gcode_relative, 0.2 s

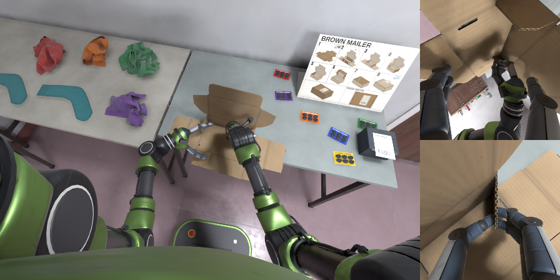R 561 -60 820, 35 -31 -88, -67 -74 0, 0, tips 0 2 141, 12 17 146, -12 15 145. L 490 95 862, 29 -84 -46, 74 -11 67, 126, tips 0 75 146, 12 -74 147, -12 -74 147. Base. Camera 92 11 1642, 46 8 -88, 17 -99 0

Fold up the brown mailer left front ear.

T2 G91 G1 X2.7 Y28.6 Z11.4 A-0.2 B-0.8 C0.1 S126.1
T2 M100 (middle) 0.0 -1.0 0.2
